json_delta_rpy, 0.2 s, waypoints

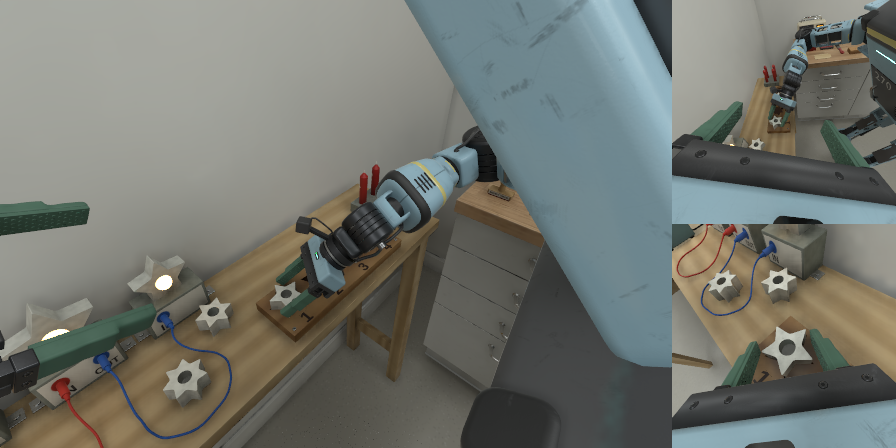R 555 -33 50, 50 58 -64, 76 -65 0, 70. L 490 210 370, -1 -92 -40, -93 16 -34, 110. Base. Camera 218 255 566, 47 -63 -62, -81 -59 -1

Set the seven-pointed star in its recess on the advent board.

{"right": {"position": {"x": 1.1, "y": 5.7, "z": 20.9}, "rotation": {"roll": 0.0, "pitch": 0.0, "yaw": 0.2}, "grip": 0.63}, "left": {"position": {"x": -0.1, "y": 0.0, "z": 0.0}}}
